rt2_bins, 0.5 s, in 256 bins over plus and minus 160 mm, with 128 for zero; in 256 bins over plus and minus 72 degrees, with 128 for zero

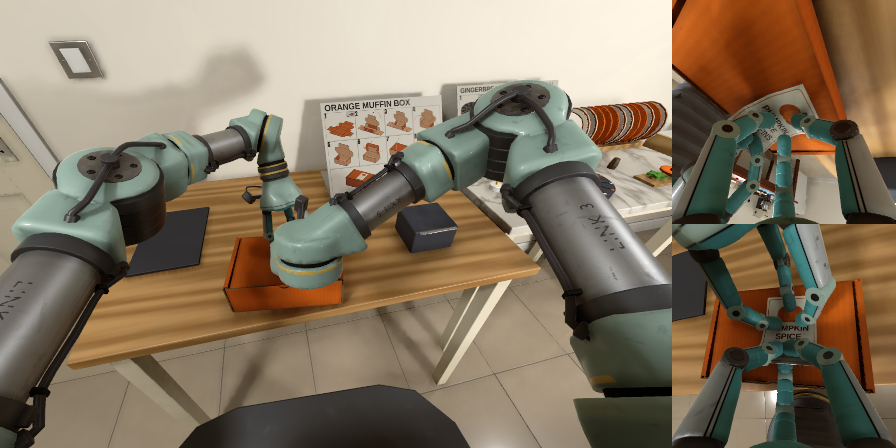R 501 19 113, 66 15 -74, -39 -78 -49, 1, tips 0 -9 146, 8 2 145, -6 6 146. L 556 15 103, -37 -15 -92, 93 -6 -37, 22, tips 0 18 146, 17 -10 146, -17 -10 146. Base. Head -8 40. Camera 110 -13 526, 76 -11 -64, -15 -99 0

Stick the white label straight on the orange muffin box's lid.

0 128 128 128 128 128 128 232 128 120 129 135 131 129 120 133 129 128 128 128 128 128 128 198 128 130 129 128 128 128 128 128 128 128 128 128 128 128
